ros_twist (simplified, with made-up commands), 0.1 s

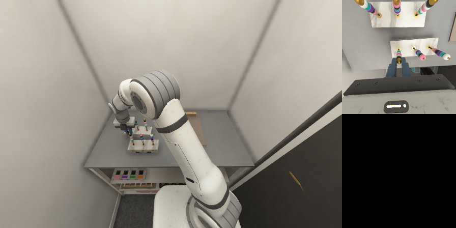R 457 399 1033, 1 0 -100, 0 -100 0, 12. Base. Camera 5 147 1617, 72 -2 -69, -3 -100 0

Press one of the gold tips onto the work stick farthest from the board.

twist: {linear: {x: 0.001, y: 0.003, z: 0.031}, angular: {x: 0.00, y: 0.00, z: 0.00}}
gripper: {position: 0.000}
cmd_vel: {linear: {x: 0.000, y: 0.000}, angular: {z: 0.00}}
